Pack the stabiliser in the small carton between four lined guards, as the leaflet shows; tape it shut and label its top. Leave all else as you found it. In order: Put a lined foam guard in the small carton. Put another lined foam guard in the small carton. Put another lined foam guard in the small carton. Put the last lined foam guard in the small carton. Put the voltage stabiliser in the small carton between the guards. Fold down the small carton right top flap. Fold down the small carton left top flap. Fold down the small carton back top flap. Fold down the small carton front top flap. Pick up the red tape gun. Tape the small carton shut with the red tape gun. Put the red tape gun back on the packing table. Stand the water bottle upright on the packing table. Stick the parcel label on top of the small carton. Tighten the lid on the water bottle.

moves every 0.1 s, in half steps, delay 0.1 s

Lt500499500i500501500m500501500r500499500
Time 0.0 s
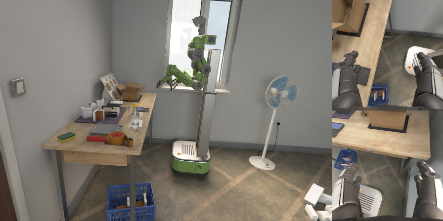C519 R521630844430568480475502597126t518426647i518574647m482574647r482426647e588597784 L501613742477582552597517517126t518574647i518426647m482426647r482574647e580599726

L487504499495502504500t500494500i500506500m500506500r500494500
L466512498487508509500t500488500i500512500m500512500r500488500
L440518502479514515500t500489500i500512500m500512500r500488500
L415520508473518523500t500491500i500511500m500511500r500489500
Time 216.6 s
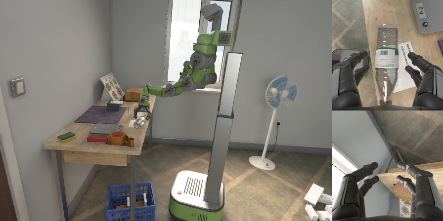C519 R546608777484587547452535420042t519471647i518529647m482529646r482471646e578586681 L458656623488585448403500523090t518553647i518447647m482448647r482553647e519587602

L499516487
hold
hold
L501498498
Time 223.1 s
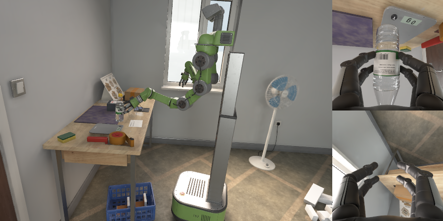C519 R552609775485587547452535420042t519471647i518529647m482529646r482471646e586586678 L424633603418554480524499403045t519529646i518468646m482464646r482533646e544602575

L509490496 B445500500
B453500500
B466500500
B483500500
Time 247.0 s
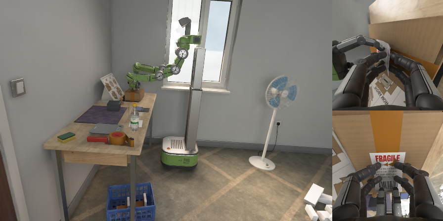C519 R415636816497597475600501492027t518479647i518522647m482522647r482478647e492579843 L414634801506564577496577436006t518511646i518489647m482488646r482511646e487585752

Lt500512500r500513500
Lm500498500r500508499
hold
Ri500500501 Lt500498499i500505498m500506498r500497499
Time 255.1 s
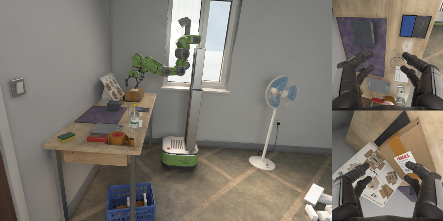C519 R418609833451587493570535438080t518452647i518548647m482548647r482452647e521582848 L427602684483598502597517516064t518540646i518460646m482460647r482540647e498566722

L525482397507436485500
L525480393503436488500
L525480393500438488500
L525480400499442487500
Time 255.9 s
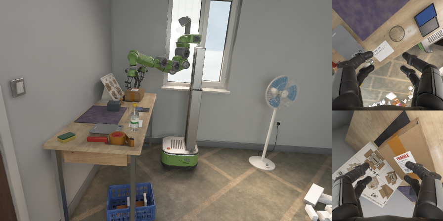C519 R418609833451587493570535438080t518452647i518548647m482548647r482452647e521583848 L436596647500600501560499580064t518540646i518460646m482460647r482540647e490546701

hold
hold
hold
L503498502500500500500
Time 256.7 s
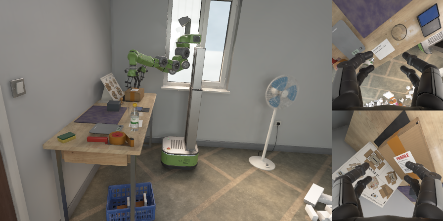C519 R418609832451587493570535438080t518452647i518548647m482548647r482452647e521582846 L436596645500600500558500582064t518540646i518460646m482460647r482540647e490545698

B498545500
B498550499
B499551499
B499548500
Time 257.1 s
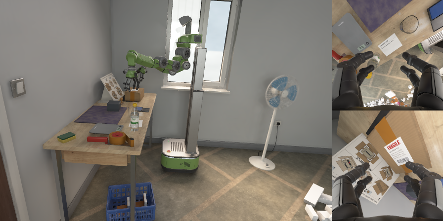C519 R419609811451587494570535438080t518452647i518548647m482548647r482452647e522582823 L437597623500600500558500582064t518540646i518460646m482460647r482540647e490545676

B499542500
B499533500
B500521500
hold
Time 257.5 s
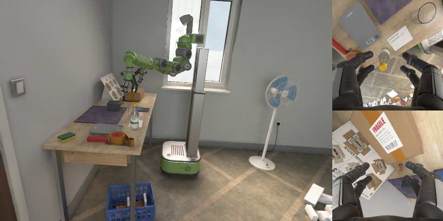C519 R419609794451587494570535438080t518452647i518548647m482548647r482452647e522583809 L437597607500600501558499582064t518540646i518460646m482460647r482540647e491545662

hold
hold
hold
hold
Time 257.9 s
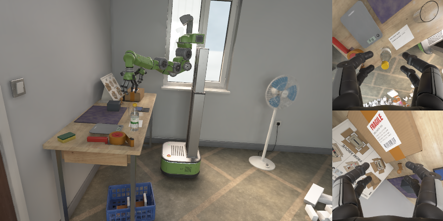C519 R419609795451587493570535438080t518452647i518548647m482548647r482452647e522583809 L437596607500600500558500581064t518540646i518460646m482460647r482540647e491545661

hold
hold
hold
hold
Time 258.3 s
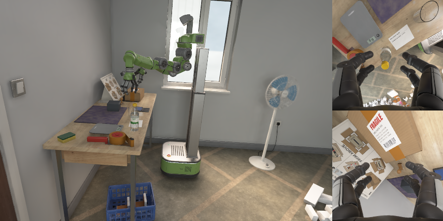C519 R419609794451587494570535438080t518452647i518548647m482548647r482452647e522582808 L437597606500600501558500582064t518540646i518460646m482460647r482540647e491545661

hold
L505498503t500499500i500501500m500501500r500499500
L519508488t500495500i500505500m500505500r500495500
L536520473
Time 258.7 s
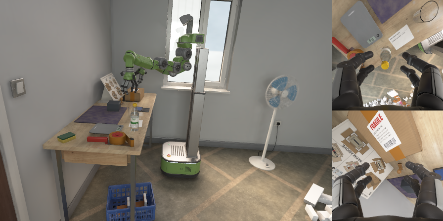C519 R419609794451587493570535438080t518452647i518548647m482548647r482452647e522582809 L437596607500600500558500581064t518540646i518460646m482460647r482540647e491545661

L547530463t500495500i500505500m500505500r500495500
L550536463t500495500i500505500m500505500r500495500
L539534472t500499500i500501500m500502500r500498500
L526534485t500496500i500507499m500508499r500493499
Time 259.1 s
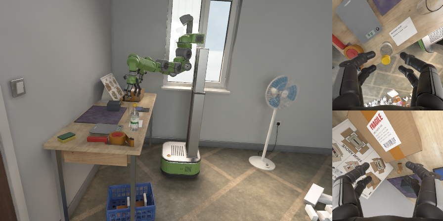C519 R419609794451587493570535438080t518452647i518548647m482548647r482452647e522582809 L445602599500600501558500581052t518534646i518466646m482465647r482534647e495549658

L513534494t500498500i500502500m500502500r500498500
L507536500t500497499i500505499m500505499r500495499
L503534502t500500501i500499500m500499500r500501500
L502532501
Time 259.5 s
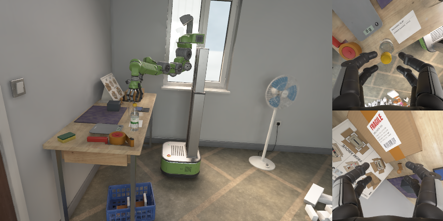C519 R419609794451587493570535438080t518452647i518548647m482548647r482452647e522582809 L448610597500600501558499581045t518531646i518470646m482470646r482530646e497554657

L502518501t500501501i500499501
L503504502
hold
hold
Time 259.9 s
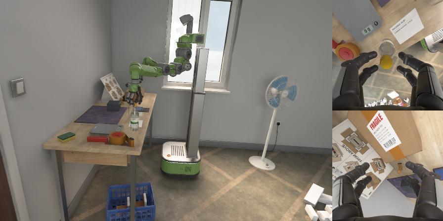C519 R419609794451587493570535438080t518452647i518548647m482548647r482452647e522582809 L448615597500600500558500582046t518531647i518469647m482469646r482531646e497556657

hold
hold
L503498502
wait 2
L504504498t500494500i500505500m500505501r500496501
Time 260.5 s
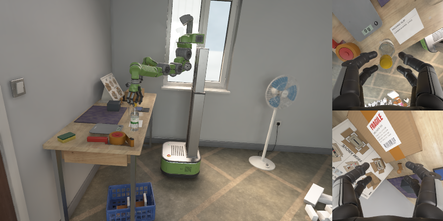C519 R419609794451587493570535438080t518452647i518548647m482548647r482452647e522582809 L448615597500600500558500582046t518531647i518469647m482469646r482531646e497556657

L503508495
L502506497t500494500i500505500m500505500r500496500
Lt500494500i500505500m500506500r500495500
Lt500494500i500505500m500506500r500494500
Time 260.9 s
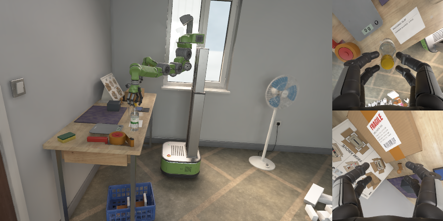C519 R419609794451587493570535438080t518452647i518548647m482548647r482452647e522582809 L448616596500600500558500582033t518524647i518475647m482475647r482527647e497556656

Lt500494500i500505500m500506500
Lt500494500i500505500m500506500r500495500
Lt500494500i500505500m500506500r500494500
Lt500494500i500505500m500506500r500494500
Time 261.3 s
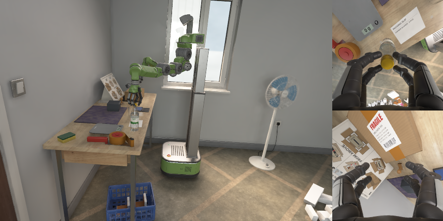C519 R419609794451587493570535438080t518452647i518548647m482548647r482452647e522582809 L448616596500600500558500582021t518517647i518480647m482481647r482521647e497556656

Lt500494500i500505500m500506500r500494500
Lt500494500i500505500m500506500r500494500
L503496502t500499500i500505500m500506500r500494500
L503492502498504499500t500500499i500505500m500501499r500494500
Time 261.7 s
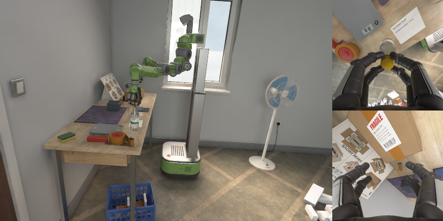C519 R419609794451587493570535438080t518452647i518548647m482548647r482452647e522582809 L448616596500600500558500581010t518512648i518486647m482486648r482514647e497556656

L503488502498510499500t500497499i500501500m500504499r500498500
L502488504500522500500t500491497i500508496m500511495r500491496
L502490504499534502500t500486495i500515493m500518492r500484492
L502492504499544502500t500484493i500521490m500523489r500479489
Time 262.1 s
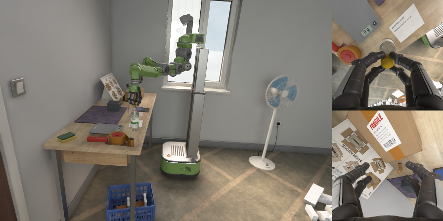C519 R419609794451587493570535438080t518452647i518548647m482548647r482452647e522583809 L448615596500600500570500572005t519509647i518488646m482489647r482510646e497557657

L503492502500552500500i500519491r500481491
L503494502500554500500t499486493
Re498498499 L502494501500554500500i500518491e496510495
L502494504500554500500
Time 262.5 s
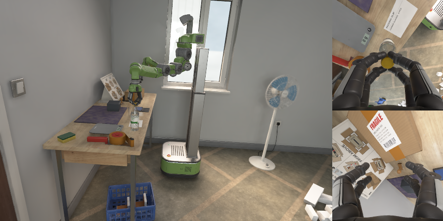C519 R419609794451587493570535438080t518452647i518548647m482548647r482452647e522582809 L448615596500600500589500545001t520507646i518490646m482492646r482509645e497558657

L502494504500554500500
L502494504500554500500
L503494502500554500500
L503494502500554500500
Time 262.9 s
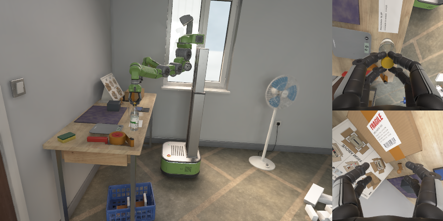C519 R419609794451587493570535438080t518452647i518548647m482548647r482452647e522582809 L448615596500600500600500506001t520507646i518490646m482492646r482509645e497560656

L502496504500554500500
L502494504500554500500
L502494504500556500500
L503494502499556502500
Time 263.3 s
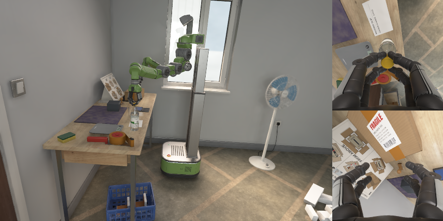C519 R419609794451587493570535438080t518452647i518548647m482548647r482452647e522582809 L448615596500600500593500462001t520507646i518490646m482492646r482509645e496561656

L503494502499554502500
L503494502498554499500
L502494504498554499500
L502494504500552500500
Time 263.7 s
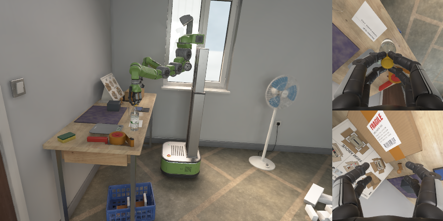C519 R419609794451587493570535438080t518452647i518548647m482548647r482452647e522582809 L448615596500600500570500429001t520507646i518490646m482492646r482509645e496563656

L502494504500550500500
L503494502500540500500
L502496504500528500500
L503500502500514500500
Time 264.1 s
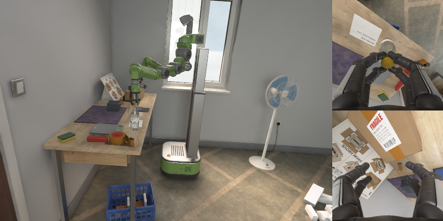C519 R419609794451587493570535438080t518452647i518548647m482548647r482452647e522582809 L448615596500600500547500412001t520507646i518490646m482492646r482509645e496563656

L502506504
hold
hold
L505500503500500500500
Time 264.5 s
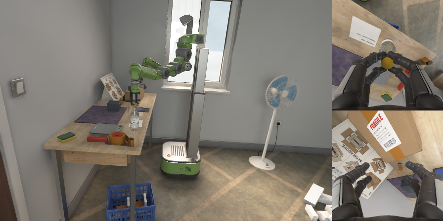C519 R419609794451587493570535438080t518452647i518548647m482548647r482452647e522582809 L448616596500600500545500411001t520507646i518490646m482492646r482509645e496563656

L503500502
Lt499488494i500517492m500518491r500484492
Lt499500498i500505497m500505496r500496497
L502498504t499522502i500481502m500480502r500520502
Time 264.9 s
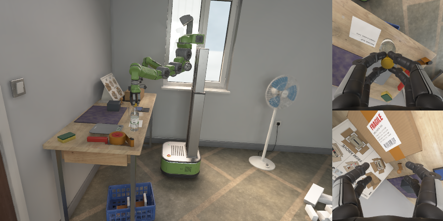C519 R419609794451587493570535438080t518452647i518548647m482548647r482452647e522582809 L448616596500600500545500410002t520508646i518490646m482492646r482509645e496563656

Lt499535501i500466501m500463501r500537501
L502496504t499534501i500462501m500460501r500538501
L503494502t499523499i500473499m500470499r500525500
Li500488499m500488499r500510499
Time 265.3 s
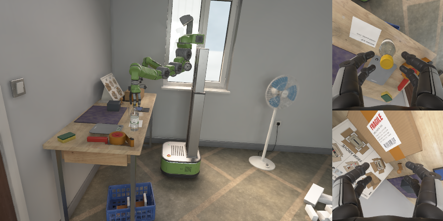C519 R419609794451587493570535438080t518452647i518548647m482548647r482452647e522582809 L448616596500600500545500411068t519542647i518458647m482458647r482543647e496564656

L503494502i500497500m500498500
L502490504t500501500
L502474504i500501500
L502456504
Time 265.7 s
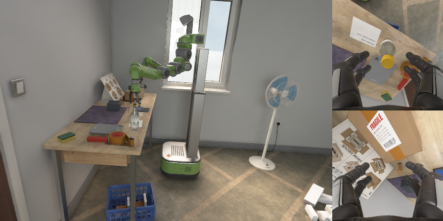C519 R419609794451587493570535438080t518452647i518548647m482548647r482452647e522582809 L448614596500600500545500411081t518548647i518451647m482452647r482548646e496563656

L508444510496500502500
Re498498499 L516442520494500506500e513512517
L530450538484500514500e536552544
L546458555476500520500e554578572
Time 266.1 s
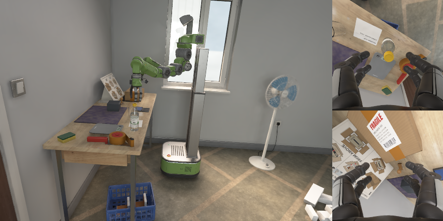C519 R419609794451587493570535438080t518452647i518548647m482548647r482452647e522582809 L450604598497600496545498411080t518548647i518452647m482452647r482548646e498563658

Re496504500 L554466567472500522500e565584584
Re496504500 L554470567472500522500e561576579
L543476556477500518500
L529482537485500512500
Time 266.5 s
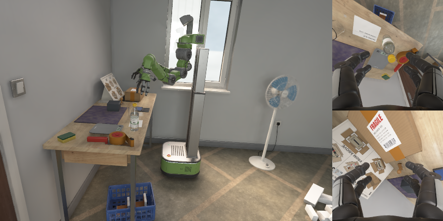C519 R419609794451587493570535438080t518452647i518548647m482548647r482452647e522582809 L460597611480595475546486412080t518548647i518452647m482452647r482548646e510579674

L515492517494500506500
hold
L502500501
hold
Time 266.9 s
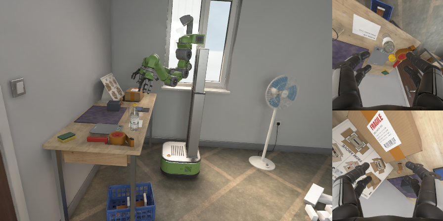C519 R419609794451587493570535438080t518452647i518548647m482548647r482452647e522582809 L462595613477593470547484413080t518548647i518452647m482452647r482548646e515584680

hold
hold
hold
hold
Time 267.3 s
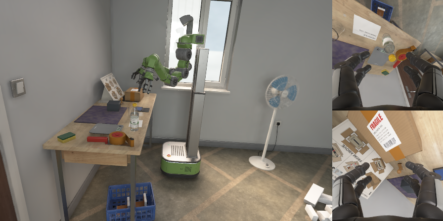C519 R419609794451587493570535438080t518452647i518548647m482548647r482452647e522582809 L463595614477593471547484413080t518548647i518452647m482452647r482548646e515584680

hold
hold
hold
hold
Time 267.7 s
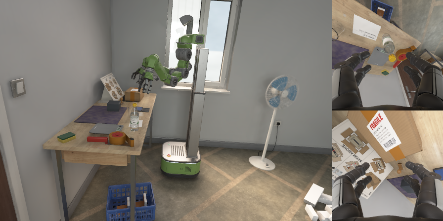C519 R419609794451587493570535438080t518452647i518548647m482548647r482452647e522582809 L462595614477593471547484413080t518548647i518452647m482452647r482548646e515584680

hold
hold
hold
hold
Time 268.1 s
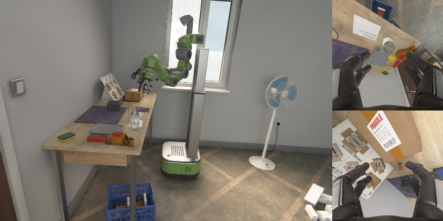C519 R419609794451587493570535438080t518452647i518548647m482548647r482452647e522582809 L462595614477593471547484413080t518548647i518452647m482452647r482548646e515584680

done
